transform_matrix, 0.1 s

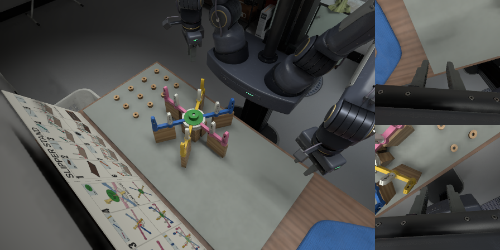R 290 -177 237, 0 1 -100, -50 -87 -1, 34. L 395 378 210, 0 0 -100, -40 -92 0, 32. Base. Camera 814 332 817, -39 -41 -83, -70 71 -2
right matrix: 0.866 -0.501 0.002 0.290 -0.501 -0.866 0.005 -0.177 -0.001 -0.005 -1.000 0.237; gripper: 0.034
left matrix: 0.915 -0.402 0.001 0.395 -0.402 -0.915 -0.002 0.378 0.002 0.002 -1.000 0.210; gripper: 0.032
base: 0.000 0.000 0.000

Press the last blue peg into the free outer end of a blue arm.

right matrix: 0.865 -0.502 0.001 0.288 -0.502 -0.865 -0.002 -0.186 0.002 0.002 -1.000 0.238
left matrix: 0.915 -0.402 0.001 0.395 -0.402 -0.915 -0.002 0.379 0.002 0.002 -1.000 0.209
